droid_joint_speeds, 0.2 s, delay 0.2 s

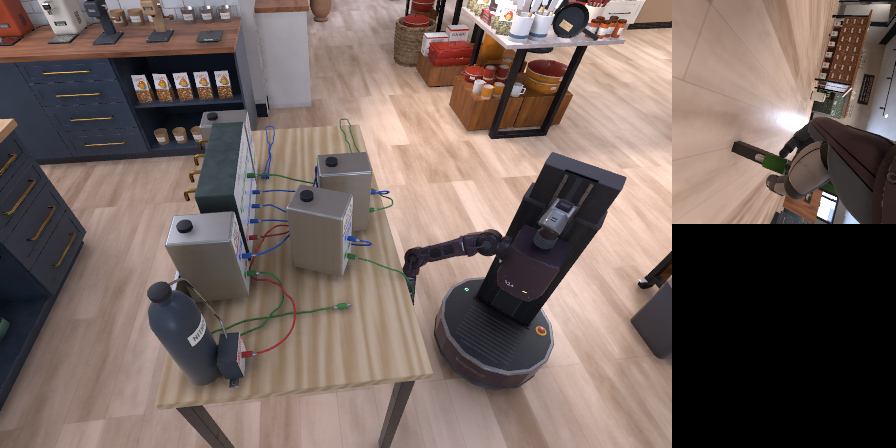R joints 29 55 -86 75 57 22 -67, 454 -262 251, 80 -13 -58, 12 99 -5, 15, tips 12 20 104, 13 59 105, 6 37 62, -8 34 55, -18 33 50. Torso joints 250. Base. Camera 1184 -33 1830, -55 -44 -71, -63 78 0

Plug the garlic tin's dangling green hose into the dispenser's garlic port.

[0.00, 0.00, 0.00, 0.00, 0.00, 0.00, 0.00, 0.91, 0.000, 0.012, 0.000, 0.000, -0.012, 0.000, 0.000, 0.000, 0.000, 0.000, 0.000, 0.000, 0.000, 0.000, 0.000, 0.000, 0.000, 0.000, 0.00]
